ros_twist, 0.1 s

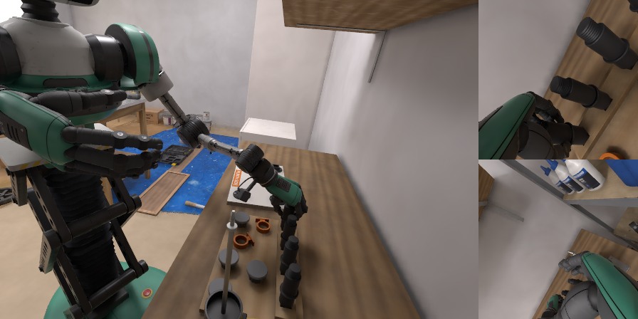R 459 -52 410, 17 99 -3, 91 -17 -39, 96, tips 15 -12 123, 21 106 124, 4 106 125, -13 107 122, -28 104 102. L 570 339 82, 1 39 -92, -97 -21 -10, 27, tips 15 -26 124, 21 -67 125, 4 -67 125, -12 -63 122, -27 -65 109. Base. Camera 748 -215 503, -51 75 -42, 80 59 9

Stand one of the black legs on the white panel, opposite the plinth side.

right_twist: {linear: {x: 0.000, y: 0.000, z: 0.000}, angular: {x: 0.00, y: 0.00, z: 0.00}}
right_gripper: {position: 0.096}
right_thumb: {thumb_x: 0.000, thumb_y: 0.000, thumb_z: 0.000}
right_index: {index_x: 0.000, index_y: 0.000, index_z: 0.000}
right_middle: {middle_x: 0.000, middle_y: 0.000, middle_z: 0.000}
right_ring: {ring_x: 0.000, ring_y: 0.000, ring_z: 0.000}
right_little: {little_x: 0.000, little_y: 0.000, little_z: 0.000}
left_twist: {linear: {x: 0.001, y: 0.000, z: 0.018}, angular: {x: 0.00, y: 0.00, z: 0.00}}
left_gripper: {position: 0.011}
left_thumb: {thumb_x: 0.001, thumb_y: -0.014, thumb_z: -0.001}
left_index: {index_x: 0.001, index_y: 0.015, index_z: -0.001}
left_middle: {middle_x: -0.001, middle_y: 0.017, middle_z: -0.006}
left_ring: {ring_x: 0.000, ring_y: 0.000, ring_z: 0.000}
left_little: {little_x: 0.000, little_y: 0.000, little_z: 0.000}
cmd_vel: {linear: {x: 0.000, y: 0.000}, angular: {z: 0.00}}
